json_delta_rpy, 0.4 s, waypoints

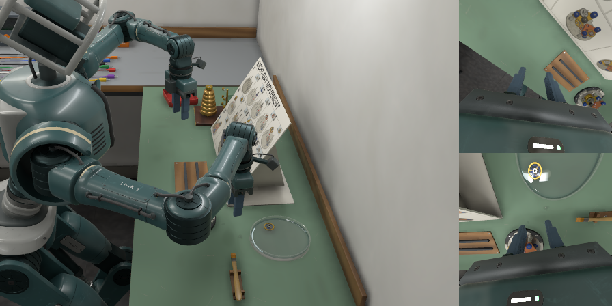R 457 -148 82, -1 1 -100, 10 -100 -1, 39. L 362 235 147, 0 0 -100, 41 -91 0, 40. Base. Camera 201 -1179 935, 18 82 -55, 98 -19 5

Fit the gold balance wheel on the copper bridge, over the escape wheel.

{"right": {"position": {"x": 44.7, "y": -17.3, "z": -8.0}, "rotation": {"roll": -0.2, "pitch": -0.2, "yaw": -32.8}}, "left": {"position": {"x": -0.1, "y": 0.0, "z": -0.1}}, "base": {"forward": 0.0, "left": 0.2, "turn_left": 0.0}}
